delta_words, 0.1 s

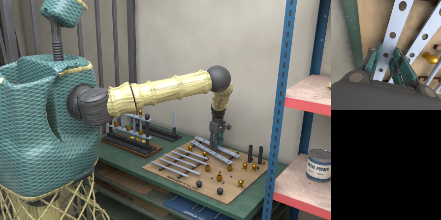R 299 870 1869, 0 100 1, -78 0 -63, 30. Base. Camera 915, 0 33 94, 100 0 0

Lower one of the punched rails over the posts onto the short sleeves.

R left 2 up 20 away 2 close 10 B500500500
